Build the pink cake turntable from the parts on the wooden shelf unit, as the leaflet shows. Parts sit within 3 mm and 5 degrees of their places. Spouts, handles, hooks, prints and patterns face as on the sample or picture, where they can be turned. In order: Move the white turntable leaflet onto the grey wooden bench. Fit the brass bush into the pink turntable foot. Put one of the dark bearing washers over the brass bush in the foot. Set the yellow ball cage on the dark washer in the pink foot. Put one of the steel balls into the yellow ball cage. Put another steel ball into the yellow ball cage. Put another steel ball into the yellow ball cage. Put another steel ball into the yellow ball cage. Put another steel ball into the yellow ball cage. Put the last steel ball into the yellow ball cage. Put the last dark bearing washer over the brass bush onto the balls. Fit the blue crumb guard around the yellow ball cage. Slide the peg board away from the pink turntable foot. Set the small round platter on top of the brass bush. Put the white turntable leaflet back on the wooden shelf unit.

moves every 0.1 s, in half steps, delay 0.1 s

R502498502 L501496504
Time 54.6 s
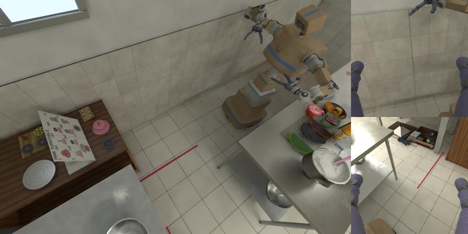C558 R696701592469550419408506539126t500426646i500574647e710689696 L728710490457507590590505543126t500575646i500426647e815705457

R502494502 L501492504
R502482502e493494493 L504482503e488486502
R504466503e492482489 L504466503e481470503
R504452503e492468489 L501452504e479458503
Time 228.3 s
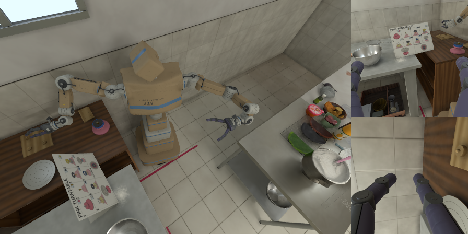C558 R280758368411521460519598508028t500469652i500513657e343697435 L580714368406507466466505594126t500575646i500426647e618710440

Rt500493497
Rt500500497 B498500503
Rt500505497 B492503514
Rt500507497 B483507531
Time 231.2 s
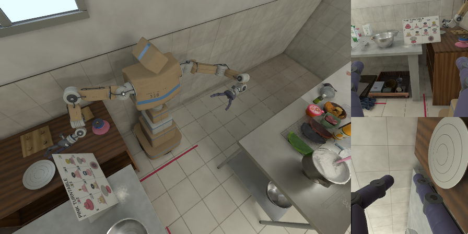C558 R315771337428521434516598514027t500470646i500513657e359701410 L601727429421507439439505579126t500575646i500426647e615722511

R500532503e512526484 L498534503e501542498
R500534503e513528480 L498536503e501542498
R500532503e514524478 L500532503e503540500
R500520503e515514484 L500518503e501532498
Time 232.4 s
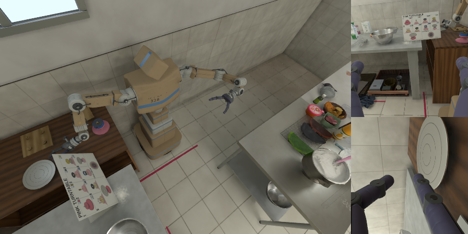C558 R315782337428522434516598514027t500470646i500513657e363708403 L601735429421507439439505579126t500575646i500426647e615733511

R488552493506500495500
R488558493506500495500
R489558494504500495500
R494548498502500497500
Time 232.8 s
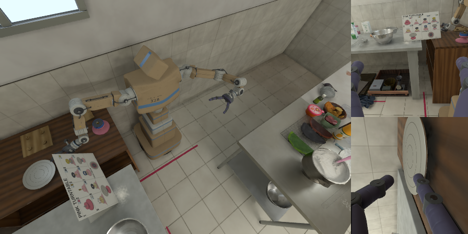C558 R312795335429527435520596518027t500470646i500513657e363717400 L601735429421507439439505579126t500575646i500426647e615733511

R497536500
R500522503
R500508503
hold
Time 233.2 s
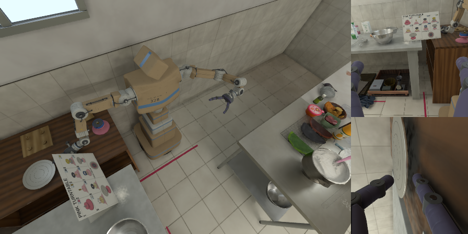C558 R312800335429527435520596519025t500470646i500511656e363722398 L601735429421507439439505579126t500575646i500426647e615733511

hold
R492498494
R484498485
R476498479500502500500
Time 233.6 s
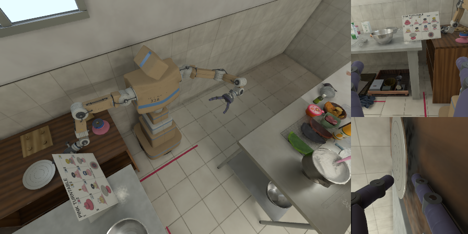C558 R310800333429527435520596519024t500470646i500510656e363723398 L601735429421507439439505579126t500575646i500426647e615733511

R473498476
R470498474
R470498474
R471496475
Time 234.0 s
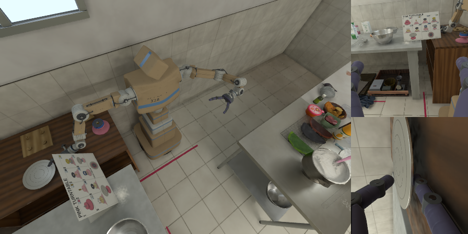C558 R304800328428527436520596519024t500470646i500510656e363726396 L601735429421507439439505579126t500575646i500426647e615733511

R471496478
R475496480
R479498484
R489496491
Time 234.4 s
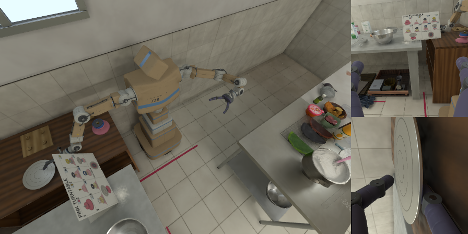C558 R299800323428528436520596519024t500470646i500510656e364730395 L601735429421507439439505579126t500575646i500426647e615733511

hold
hold
hold
Rt500518500
Rt500526493
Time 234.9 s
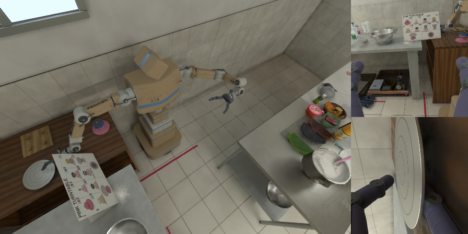C558 R298800322428527436520596519020t500474646i500511656e364731395 L601735429421507439439505579126t500575646i500426647e615733511

Rt500533482
Rt500531478
Rt500527475
R500504503t500525474
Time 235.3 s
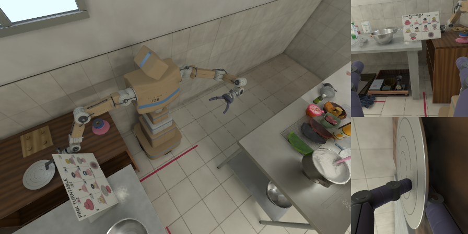C558 R298799322428526436519597517000t500499636i500516657e364731395 L601735429421507439439505579126t500575646i500426647e615733511

Rt500524474
Rt500521477i500495499
Rt500520480i500494499
Rt500518482i500493499
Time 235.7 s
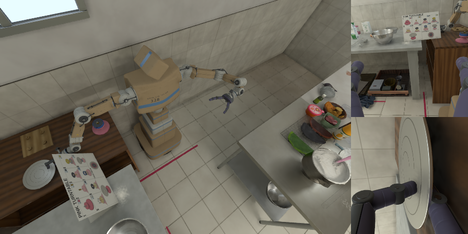C558 R298799322428525436519597517000t500504630i500517657e364731395 L601735430421507439439505579126t500575646i500426647e615733511

hold
hold
R500504503
R500500503504498495500
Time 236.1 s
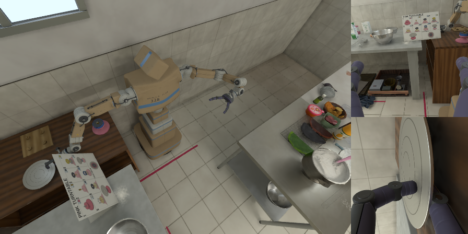C558 R298798322428525436519597517000t500503631i500519657e364731395 L601735430421507439439505579126t500575646i500426647e615733511

R500492503502498497500
R502484504500500500500
R505478504499500502500
R506474505496500502500
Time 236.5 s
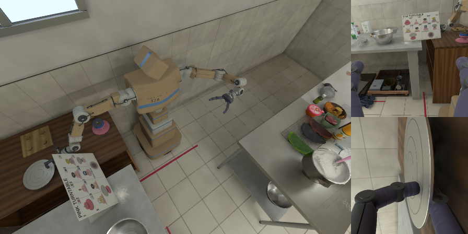C558 R298795322427523435517597515000t500507628i500522658e364728396 L601735429421507439439505579126t500575646i500426647e615733511

R508468509495500504500
R509464512492500507500
R509458515491500511500i500482498
R505452519490502513500t500510485i500476497
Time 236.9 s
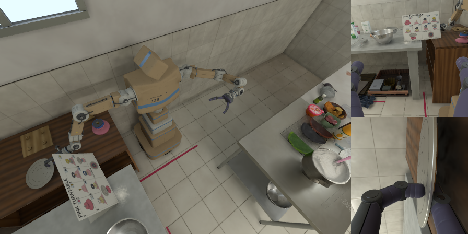C558 R300789324427516434512599510004t500512623i500532658e363724397 L601735429421507439439505579126t500575646i500426647e615733511

R502446524487504513500t500510484i500473497
R500446530486504515500t500511482i500472497
R494446534488506516500t500511482
R491446538489506514500
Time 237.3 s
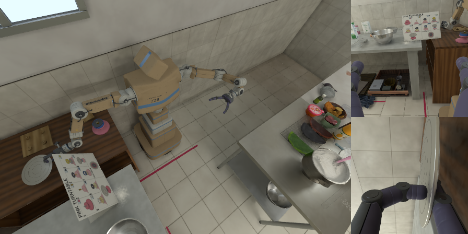C558 R299778330423503436503600502004t500513621i500534658e363719398 L601735429421507439439505579126t500575646i500426647e615733511

R485448542489508511500
R480450545491510511500e496480515
R475454546493510510500
R469460547495510506500
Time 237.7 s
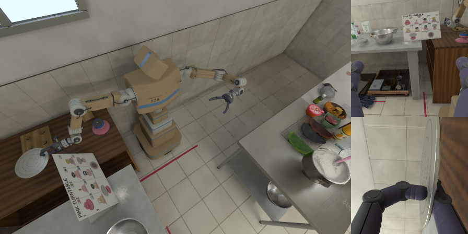C558 R296769338420495441496600497005t500513620i500534658e363714401 L601735429421507439439505579126t500575646i500426647e615733511

R467464546496510505500
R470468542498510503500
R474472538498508503500
R475474536498508503500
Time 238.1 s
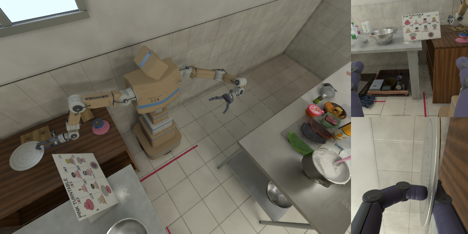C558 R289763347416492446494600496005t500514620i500535658e362710405 L601735429421507439439505579126t500575646i500426647e615733511

R479476534499508502500
R480476533499508502500
R481478528498506503500
R482480524498506503500
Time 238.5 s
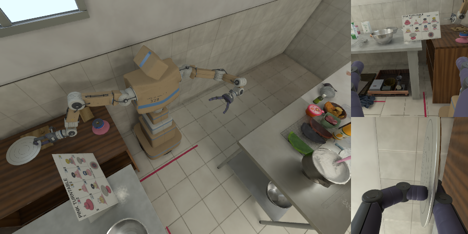C558 R284759353414491450493600496005t500514620i500535658e362707407 L601735429421507439439505579126t500575646i500426647e615733511

R486482522
R490486520499504502500
R493490512
hold
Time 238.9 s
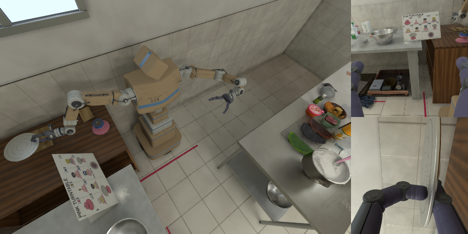C558 R282757357412491453492600495005t500513620i500535658e362706409 L601735429421507439439505579126t500575646i500426647e615733511

R500494503
hold
hold
B500505500
B500512500
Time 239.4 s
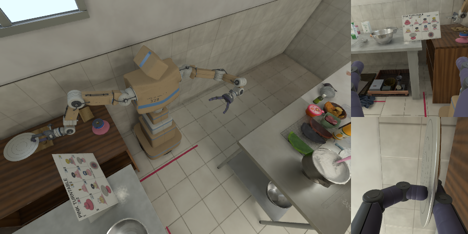C558 R282757357412491453492600495005t500514620i500535658e362706409 L601735429421507439439505579126t500575646i500426647e616733511

B501522500
B501531500
B502540500
B502547500
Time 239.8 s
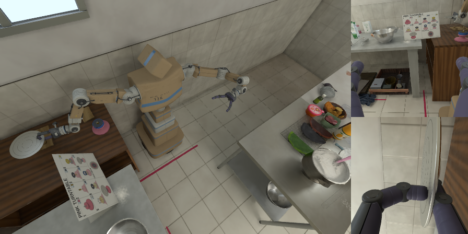C558 R293757363412491453492600495005t500514619i500535658e372705416 L611735436421507439439505579126t500575646i500426647e626733518

B502554500
B502560500
B502564500
B502567501
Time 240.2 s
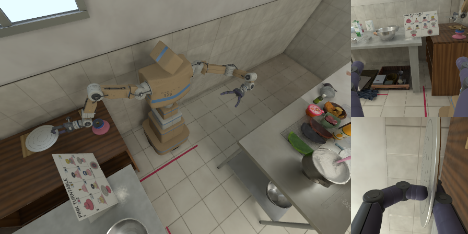C558 R314757376412491453492600495005t500513620i500535658e393705429 L632735449421507439439505579126t500575646i500426647e647733530

B503571501
B503572500
B503573500
B502572500
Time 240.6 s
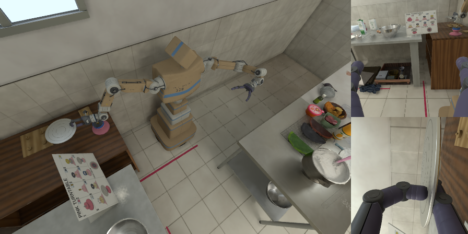C558 R339757391412491453492600495005t500514620i500535658e419706444 L658735464421507439439505579126t500575646i500426647e673733546

B502569500
B502565500
B503560500
B502555500
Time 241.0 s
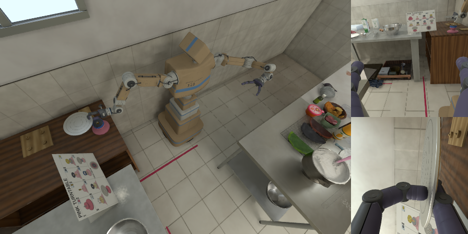C558 R363757406412491453492600495005t500514620i500535658e443706459 L682735479421507439439505579126t500575646i500426647e696733560

B502548500
B501541501
B501532500
B501525500
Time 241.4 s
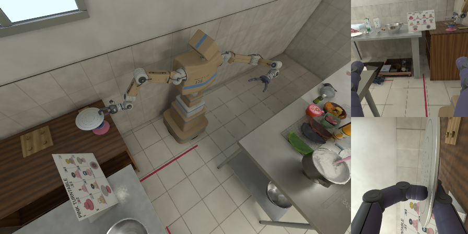C558 R378756415413491452492600495005t500513620i500535658e458706468 L697735489421507439439505579126t500575646i500426647e711733570

B501515500
hold
hold
R497502500 B500500500
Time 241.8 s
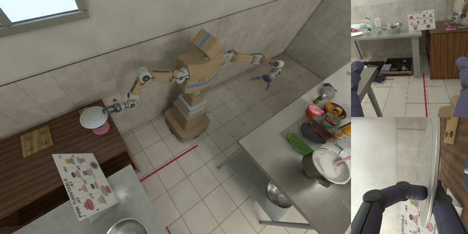C558 R382757417413491452492600495005t500514620i500535658e461706470 L700735490421507439439505579126t500575646i500426647e715733572

R499506502
R502512504
R500520503
R499528502
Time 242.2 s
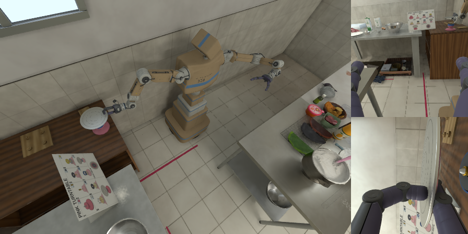C558 R381760417413491452492600495005t500514620i500535658e461709468 L700735491421507439439505579126t500575646i500426647e715733572

R498530503
R500530503
R500522503
R500516503497500500500
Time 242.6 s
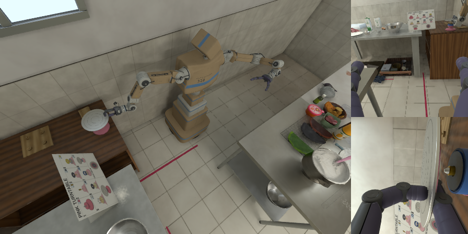C558 R381767417413491452492600495005t500513620i500535658e460714466 L700735490421507439439505579126t500575646i500426647e715733572

R500506503
hold
R500496503
hold
R500496503
R502500504
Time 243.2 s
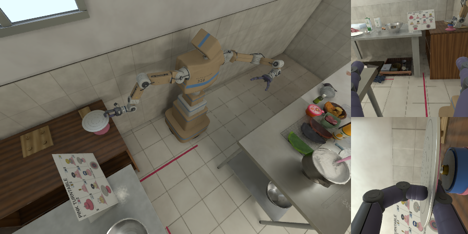C558 R381769417413491452492600495005t500514620i500535658e460716466 L700735490421507439439505579126t500575646i500426647e715733572

R504504505
R504508505
R502508504
R500508503
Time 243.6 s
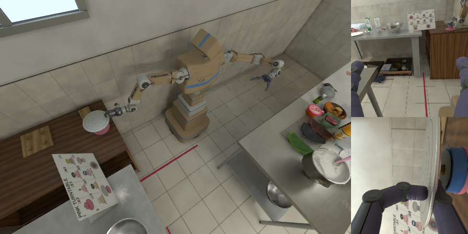C558 R381771417413491452492600495005t500514620i500535658e460718465 L700735490421507439439505579126t500575646i500426647e715733572

R500508503
R500508503
R500506503
hold
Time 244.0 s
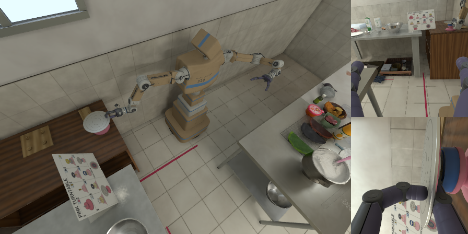C558 R381774417413491452492600495005t500513620i500535658e460720464 L700735490421507439439505579126t500575646i500426647e715733572

hold
hold
hold
hold
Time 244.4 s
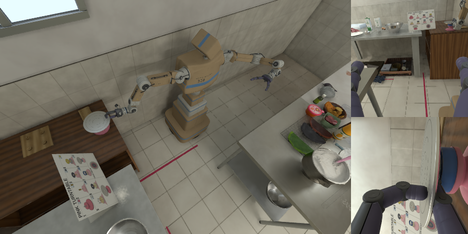C558 R381774417413490452492600495005t500513620i500535658e460720464 L700735490421507439439505579126t500575646i500426647e715733572

hold
hold
hold
hold
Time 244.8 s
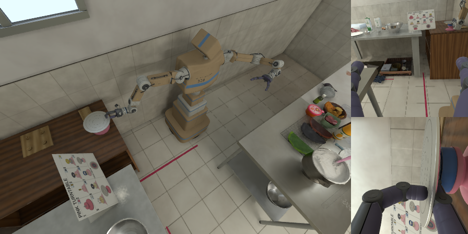C558 R381774417413490452492600495005t500514620i500535658e460720464 L700735490421507439439505579126t500575646i500426647e715733572

hold
hold
hold
hold
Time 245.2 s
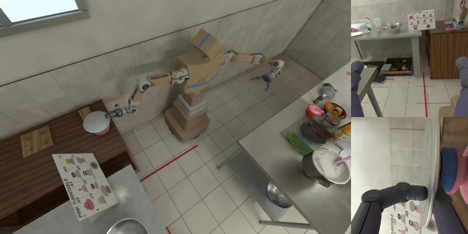C558 R381774417413490452492600495005t500513620i500534658e460720464 L700735490421507439439505579126t500575646i500426647e715733572

hold
hold
R500496503t500496507i500491500
Rt500480515i500520496
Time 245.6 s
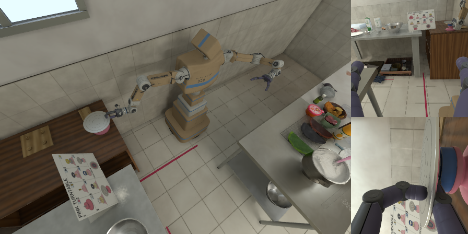C558 R381774417413491452492600495005t500513620i500534658e460720464 L700735490421507439439505579126t500575646i500426647e715733572

Rt500480515i500520496
R500498503500500500500t500481510i500520496
Rt500482505i500520495
Rt500483504i500520495
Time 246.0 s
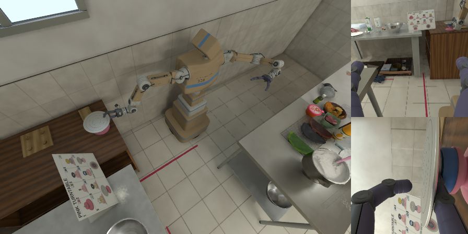C558 R381773417413490453492599494034t500491636i500541657e460720464 L700735491421507439439505579126t500575646i500426647e715733572

R502502501501500498500t500486505
Rt500489506
Ri500518495
Ri500518495
